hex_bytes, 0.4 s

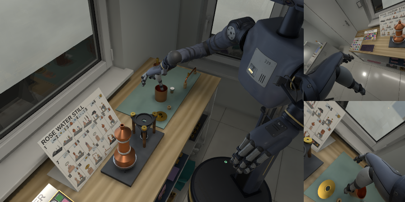R 18 864 1097, -1 100 0, -93 0 36, 93, tips 15 -7 124, 24 101 126, 6 101 125, -10 40 66, -22 39 60. L 281 557 410, 0 100 0, 94 0 33, 96, tips 15 12 123, 21 -106 124, 4 -106 125, -13 -107 122, -28 -104 102. Base. Camera 1077, 1 66 75, 100 -2 0

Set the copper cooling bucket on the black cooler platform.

3D07F1A678107FEA8507D800800800800800800800800800800800800800800800800800800800800800000800800800800800800800800800800800800800800800800800800
